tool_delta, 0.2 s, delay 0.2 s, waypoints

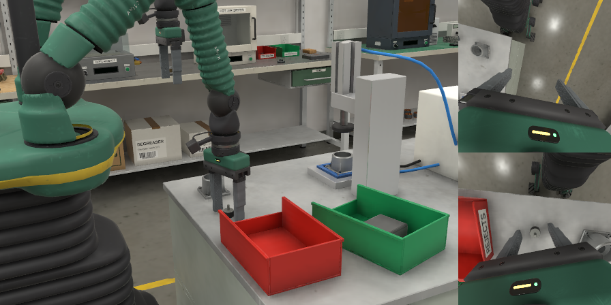R -20 485 1065, 0 100 0, -66 0 75, 66. L -180 231 1468, 0 100 0, -40 0 92, 110. Base. Camera 1341, -1 31 95, 100 4 0

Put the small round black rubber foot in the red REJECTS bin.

R499500500501500501462 L499499500 B500499501
